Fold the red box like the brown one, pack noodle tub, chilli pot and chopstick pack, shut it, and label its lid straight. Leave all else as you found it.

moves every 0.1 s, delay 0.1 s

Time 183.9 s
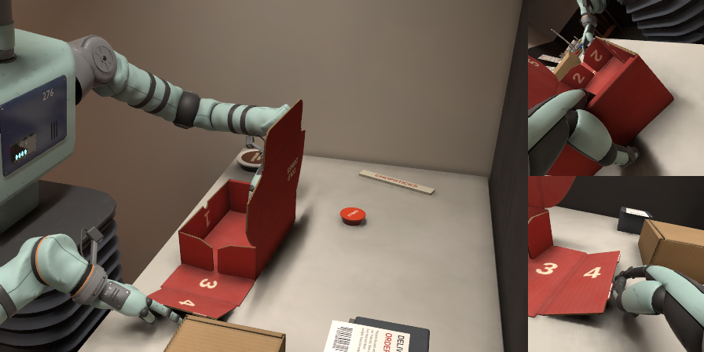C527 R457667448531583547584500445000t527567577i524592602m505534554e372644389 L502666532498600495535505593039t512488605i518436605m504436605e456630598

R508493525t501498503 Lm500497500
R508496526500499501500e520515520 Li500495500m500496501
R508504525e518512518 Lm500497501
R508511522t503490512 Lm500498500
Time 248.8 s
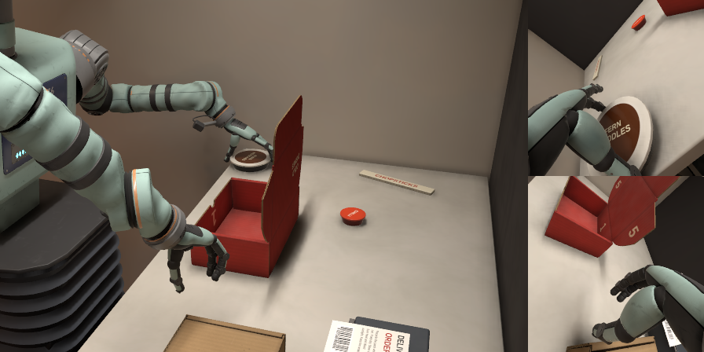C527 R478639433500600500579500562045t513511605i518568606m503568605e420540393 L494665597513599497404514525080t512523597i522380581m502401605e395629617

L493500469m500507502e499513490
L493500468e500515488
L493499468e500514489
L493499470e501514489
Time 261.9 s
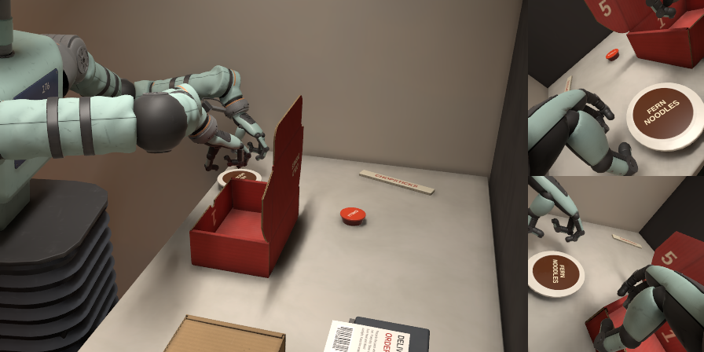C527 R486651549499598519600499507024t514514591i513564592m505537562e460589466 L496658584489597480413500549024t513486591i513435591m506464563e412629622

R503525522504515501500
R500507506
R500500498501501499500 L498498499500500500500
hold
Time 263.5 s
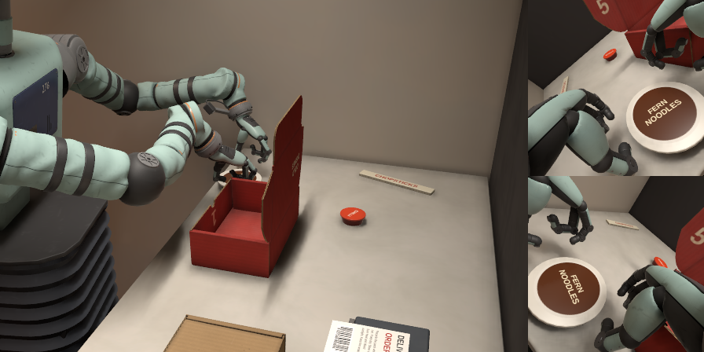C527 R488662555501597522600500494023t513514591i513564592m505537562e449616473 L496662584489597480413500549024t513486591i513435591m506464563e411631620

R500516500e501493506 L500517498
R500511502e500494507 L498510496
R500505503e499494509 L497505495
R500501504e498493509 L497502494
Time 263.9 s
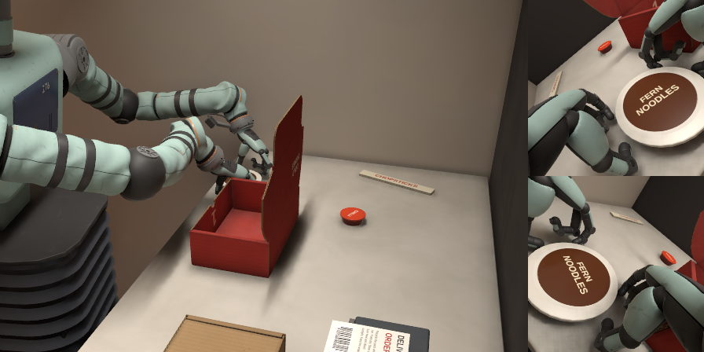C527 R488669556501597522600500494023t513514591i513564592m505537562e450613475 L496669583489597480413500549024t513486591i513435591m506464563e411635618

R500499504e497494509 L498500494
R500498504e497496508 L498498494
R500498504 L498497494
hold
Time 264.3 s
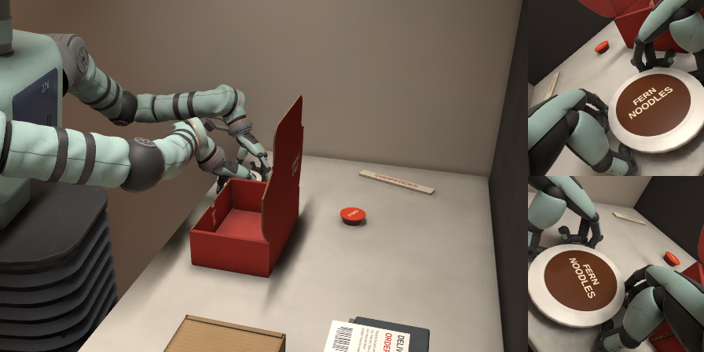C527 R489669559501597522600500494023t513514591i513564592m505537562e449611479 L496669581489597481413500549024t513486591i513435591m506464563e410635617

hold
Rt501500500
R499498500 L498498498
Re500495505 L498498497t502500499m499499500
R499497501t502500500
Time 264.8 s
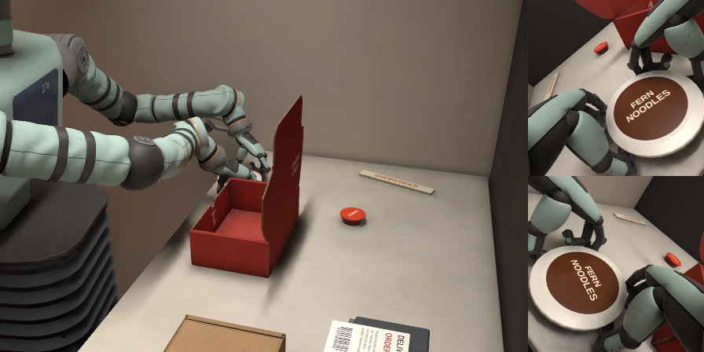C527 R489669559501597523600500494024t512514591i513564592m505537562e449610479 L495669580489597481413500549024t512486591i513435591m505464563e410635617

R500496501i500500499 L499497497
R499494501 L499494497t504500500
R498492500e501493504 L498492497t502499500i500502499
R498491500t503500500m500500501e502489504 L498491497t502496500i501506499m501500498
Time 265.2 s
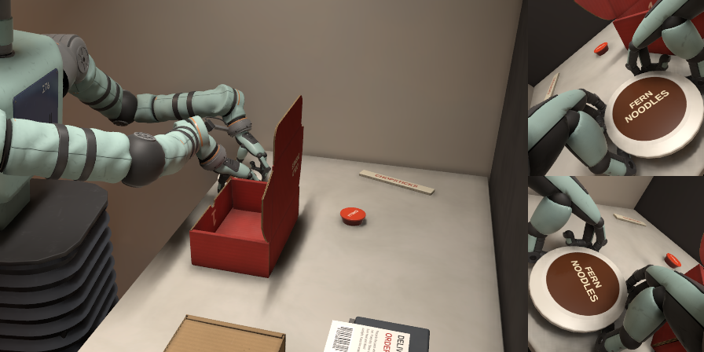C527 R489668559501597523600500494024t512514591i513565591m505537562e450608479 L496668580489597481413500549025t511486590i513435591m505463562e410635618

R499490500t504500500e502490504 L499491498500500500500t502492499i501508498m501500497
R499490501e501490504 L499491498t503493499i501506499
R499491501e501491504 L498491498t503495500i500502500m500500497
R499493500i500500501e500494504 L498493497t503498500i500499500
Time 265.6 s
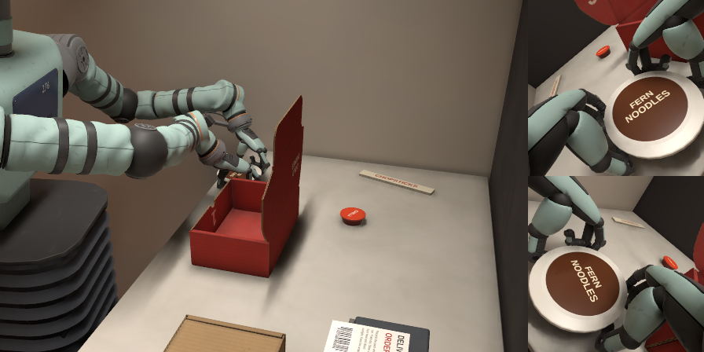C527 R489665560502597523600500494024t512514591i513565591m505536562e451604479 L496665581489597480413500549020t510484590i514440590m505463559e411633619

Lt503499500i500499500m500500497
Rt505500500 Lt503500500i500499500
hold
R499496500 L498496497t503501500i500499501m500501501
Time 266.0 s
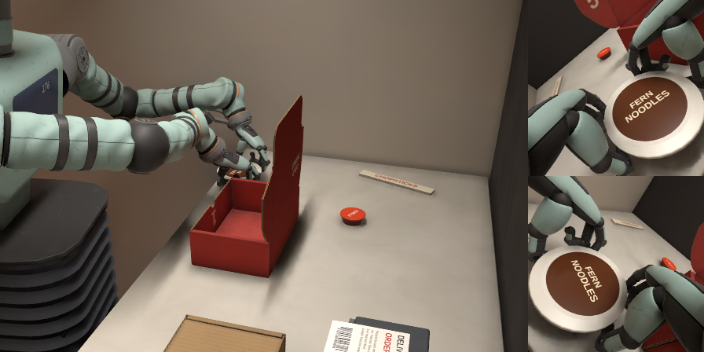C527 R489664559502597523600500494024t512514591i513565592m505536562e451603479 L496664580489597480413500549021t510484591i514438591m505463556e411633619

R499486500t505500499e502489503 L499486497m500501502
R499476500e505479502 L499476497t503501500i500499500m500500503
R499473499t505501499e505480501 L499474496m500500503
R500474498e504485500 L499475495m500500503
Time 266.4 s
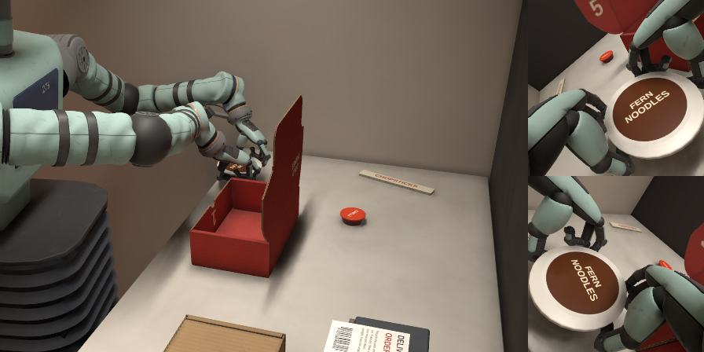C527 R489657559502597523600500494025t513513590i513565592m505537563e454596478 L496657580489597480413500549022t510485591i513436591m505463558e413629622

R501477497m501500500e503483500 L500478494
R501480495i500500499e503480499 L500481491
R502483488t505501500e506483492 L501483485
R503484482e509489485 L501484479m500500503
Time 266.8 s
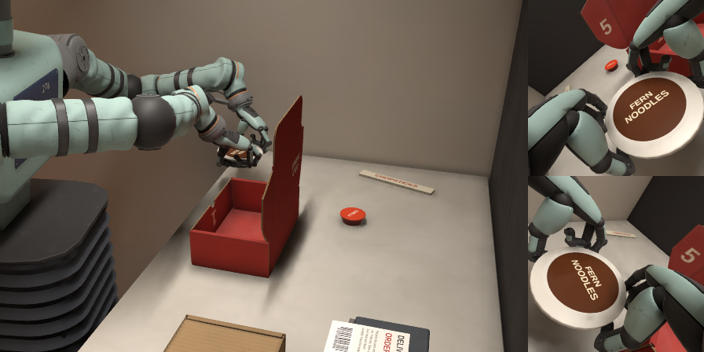C527 R490649556502597523600500494025t513514590i513565591m506537563e457588474 L497649577489597480413500549022t510485591i513436591m505464558e416625623

R504487477t503500500i500499500e510497480 L502487474
R504490475t501502500i500497500m499500499e509499477 L503490472
R503493475t501503500i501496499m499500497 L502493472
R502496476i501496499 L501496473
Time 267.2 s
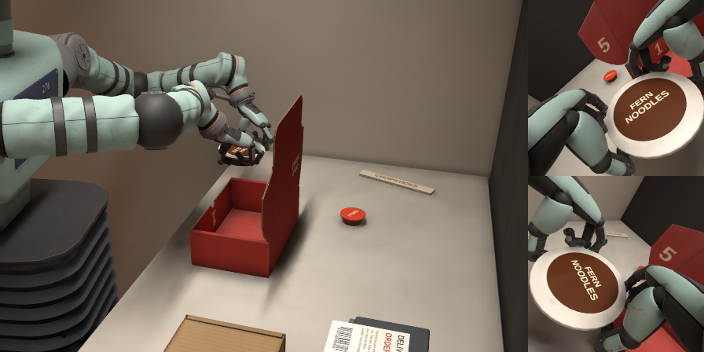C527 R492645545502597523600500494024t512514590i513563591m505537561e461586463 L498645566489597481413500549023t511485591i513436591m505464560e422624621

R502498474t501503500m500500497 L502498472
R503498472m500500497 L502498470
R503498471i500501500 L502498468e517509486
R502498470t501501500i500499501 L502498467
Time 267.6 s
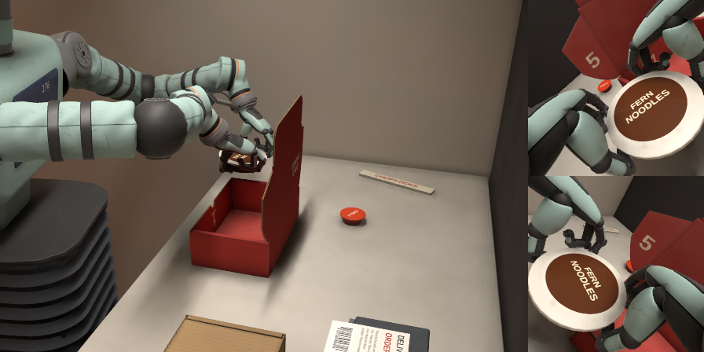C527 R493645535502597523600500494022t512515591i514562591m505537558e463586451 L499645556489597481413500549023t511486591i513436591m505464560e429626617

R502498470 L502498467
R502498470t502500500i500499500m500500501 L501498468
R501498471m500500502 L501498468
R501498472 L501497469
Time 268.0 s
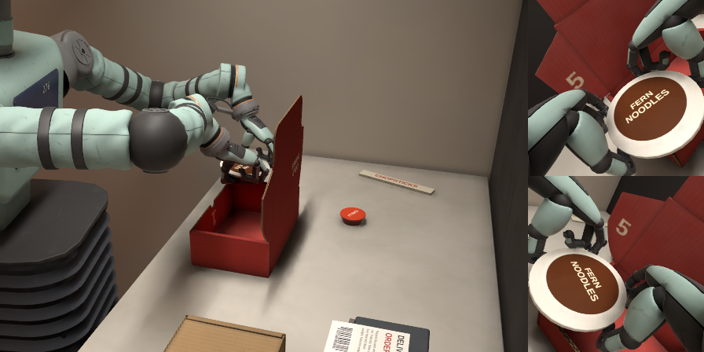C527 R494645520502597523600500494022t511515591i513563592m505537558e464585438 L501645541489597481413500549023t511486591i513436591m505464561e436628610

R501498473m500500502e498496477 L500497470e515507481
R501498474e498495479 L500498472
R501498477m500500502 L500498474
R501499479 L500499476
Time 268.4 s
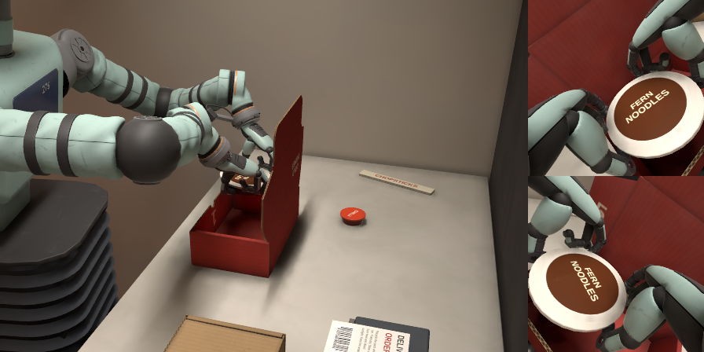C527 R495645508502597523600500494022t512515591i513563592m505536560e462584428 L501645529489597481413500549023t511486591i513436591m505464561e442630603

R500499481 L500499478
R500500483 L500500480
R500501485 L499501481
R499502487 L499501483
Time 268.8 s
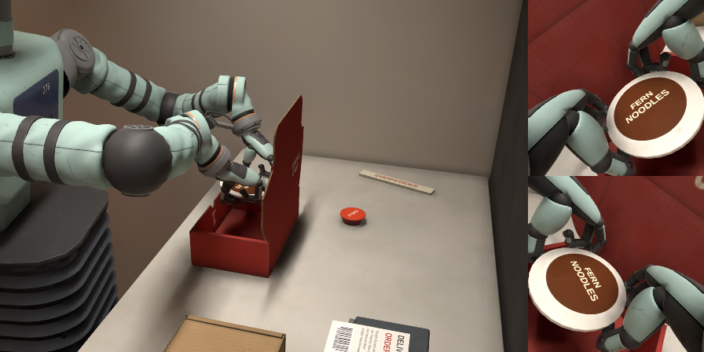C527 R495646501501597523600500494022t512515591i513563592m505536560e460584420 L502646522489597480413500549023t511486591i513436591m505464561e446631597

R499501492 L498500489
hold
hold
hold
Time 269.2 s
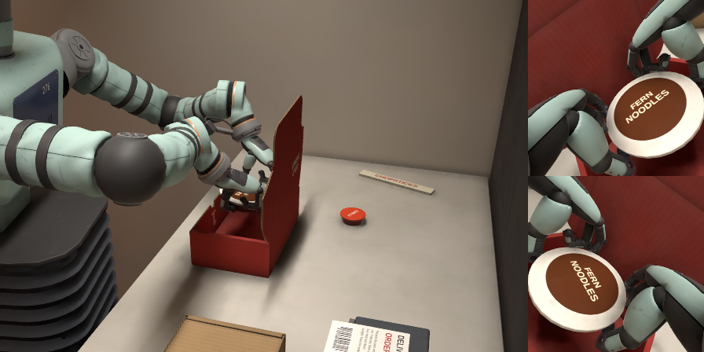C527 R495647498501597523600500494022t512515591i513563592m505536560e460584418 L501646519489597480413500549023t511486591i513436591m505464561e447631596

R499505501 L499505498
R500512500 L500513497
R500516500 L500517497
R500518501 L499518498
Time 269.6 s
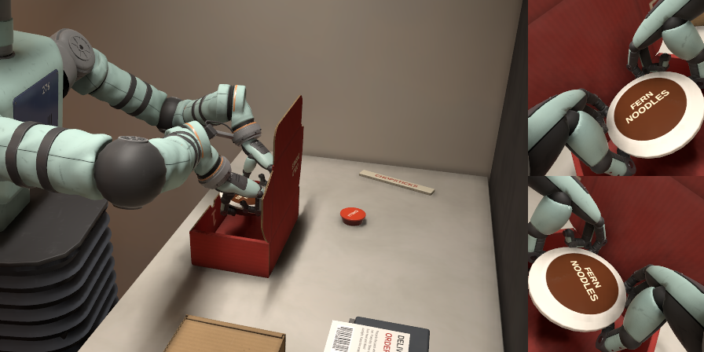C527 R496650498501597523600500494022t512515591i513563592m505536560e460588418 L502650519489597480413500549023t511486591i513436591m505464561e445634595

R499520502 L498520498e490513494
R498521502 L498521498
R498521501 L498521498
R499519501e500512506 L498519498
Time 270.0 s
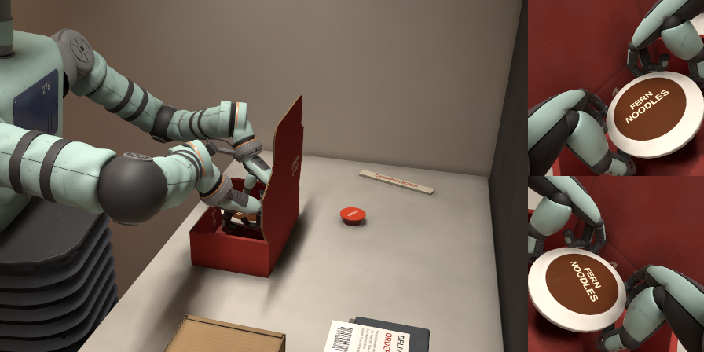C527 R496660498501597523600500494022t512515591i513563592m505536560e459595419 L502660519489597480413500549023t511486591i513436591m505464561e440639593

R499515501 L499515498500500499500
R499511501 L499511498
R499508501 L498508498
R498506501 L498506498
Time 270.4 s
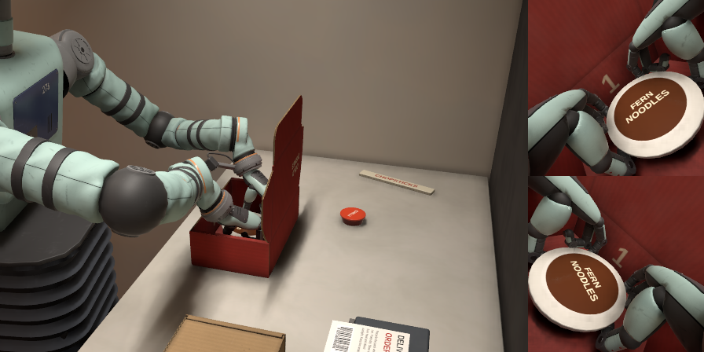C527 R496667498501597523600500494022t512515591i513563592m505536560e459598420 L502667519489597480413500549023t511486591i513436591m505464561e438641593

R498502498498501500500 L499503499
R498499495496501500500 L499500500
R497498493493500500500i500502500 Lt502500499i500499500m500500502
R497497492492500500500i500502500
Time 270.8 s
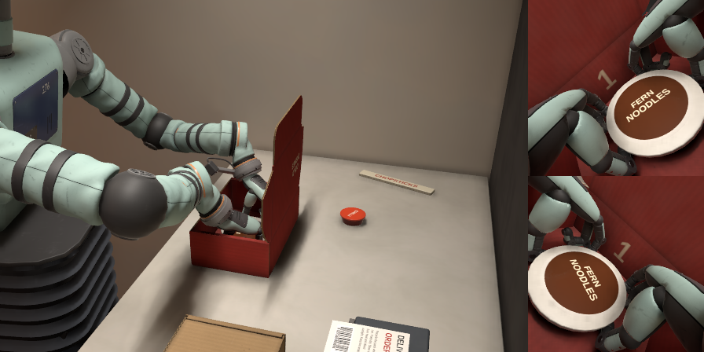C527 R495668496501599517600500493022t513515591i514563591m505537561e459598421 L502668519489597480413501549023t513485590i514436591m505464562e438642593

R497494494493500500500t501499500m500500502 Lt501501500
R497489497494500500500t500499500
R498482498m500500501 Lt501501500
R499476498 L499498499
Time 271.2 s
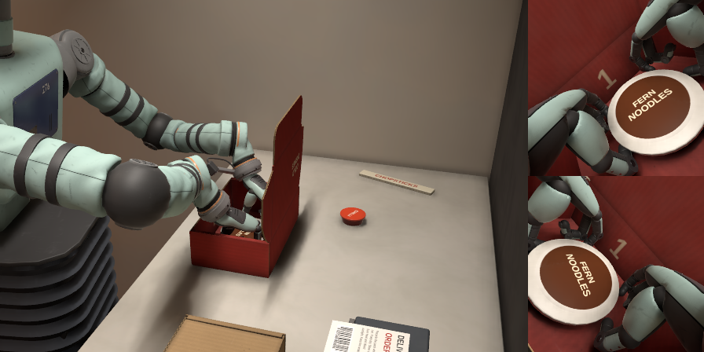C527 R494665494501600509600500493024t513514591i514564591m505536562e460594422 L502668519489597480413500549024t513486590i514435591m505464563e438641593

R499471498e501478497 L498498495
R499466498 L497498491
R498465496 L496498488
R497466494 L495498487
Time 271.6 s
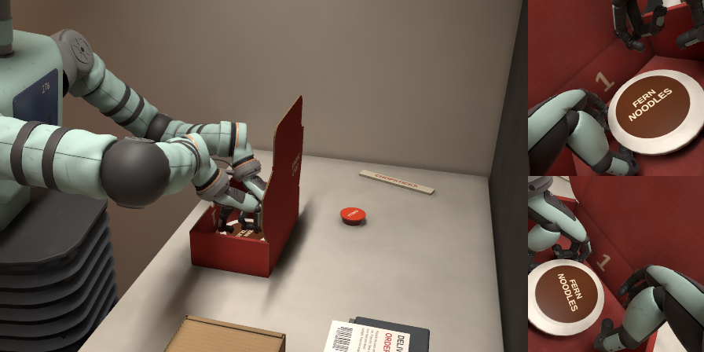C527 R494652493501600509600499493024t513514591i514564591m505536562e460583420 L501668516489597480413500549024t514487590i514435591m505464563e438642591

R496470489 L496498489
R495477485 L497499491t500499500
R496486489 L498499494
L498498498
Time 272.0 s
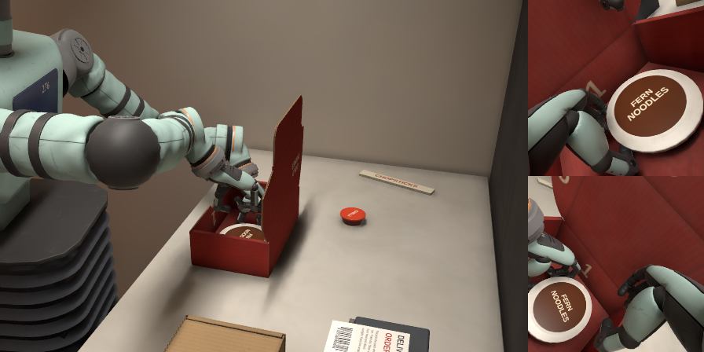C527 R493641488501600509600499493024t513514591i514564591m505536562e458577414 L500668512489597480413500549024t514486590i513435591m505464563e439643588

hold
hold
hold
hold
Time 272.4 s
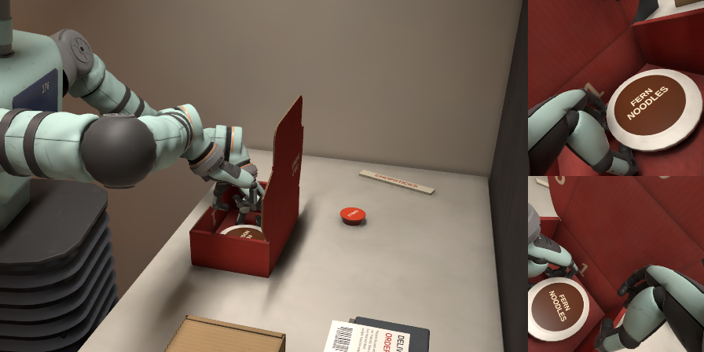C527 R493641488501600509600500493024t513514591i514564591m505536562e458576414 L500668512489597480413500549024t514486590i513435591m505464563e439643588

R488497481498503501500 L501498505503500499500
R478496462497507501500 L502496510505500497500t499500500
R474496456497508500500 L501491509506500497500
R473497456496508501500 L501484508506500497500
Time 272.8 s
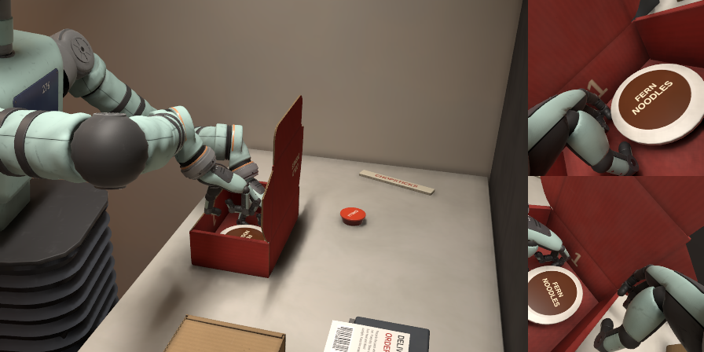C527 R487640478501600506599500487024t513514591i514564591m505536562e453573405 L501667515492599485413500549023t514486590i513435591m505464563e440641590

R474497456495509501500 L502475509504500498500
R476497459495508501500 L502468509502500499500
R485497475497505501500 L502466509501500499500
L501466509501500499500
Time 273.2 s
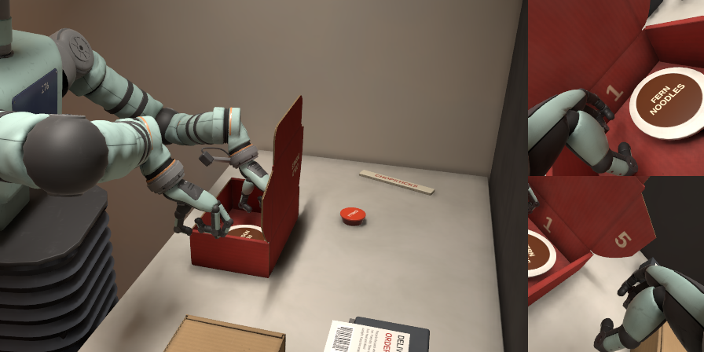C527 R476639460500600501597500476024t513514591i514564591m505536562e445569395 L502656519495599490413500549023t513486590i513435591m505464563e444635593

L502465509502500499500e513484504
L499468510502502500500
L480478517502510499500
L461488524502518498500
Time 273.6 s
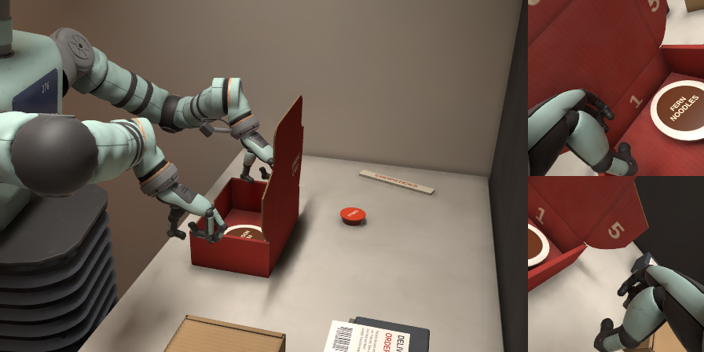C527 R476639459500600500597500475024t513514591i514564591m505536562e445569395 L499642525496600493416500555023t513486590i513435591m505464563e446629599

L453493527503522497500e470496536
L452494528503523498500e467495534
R499499500 L452495528503524498500e465492533
Re500498501 L456495525503522498500e465490529
